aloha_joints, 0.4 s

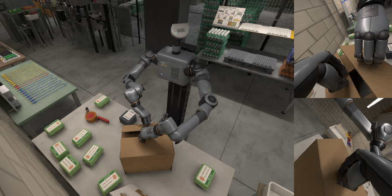R joints 54 23 -37 96 68 -69 -29, 595 93 334, 22 17 -96, 6 98 19, 10, tips 17 33 124, 25 60 124, 6 60 124, -14 60 120. L joints 62 51 -46 56 -73 69 137, 676 162 338, -8 -16 -98, -59 80 -8, 10, tips 16 -34 124, 25 -60 125, 6 -60 125, -14 -60 121. Torso joints 746. Base. Camera 1077 497 1154, -57 -45 -68, -59 80 -4
[1.084, 0.884, -0.806, 0.982, -1.277, 1.201, 2.386, 0.11, 0.016, -0.034, 0.124, 0.025, -0.060, 0.125, 0.006, -0.060, 0.125, -0.014, -0.060, 0.121, 0.937, 0.407, -0.650, 1.671, 1.186, -1.198, -0.500, 0.11, 0.017, 0.033, 0.124, 0.025, 0.060, 0.124, 0.006, 0.060, 0.124, -0.014, 0.060, 0.120, 0.746, 0.000, 0.000, 0.000]

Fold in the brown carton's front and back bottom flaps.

[1.104, 0.793, -0.829, 0.808, -1.224, 1.293, 2.343, 0.11, 0.017, -0.033, 0.124, 0.025, -0.061, 0.125, 0.006, -0.060, 0.125, -0.014, -0.060, 0.121, 0.899, 0.392, -0.671, 1.645, 1.170, -1.139, -0.554, 0.12, 0.017, 0.033, 0.124, 0.025, 0.060, 0.124, 0.006, 0.061, 0.125, -0.014, 0.065, 0.122, 0.746, 0.000, 0.000, 0.000]
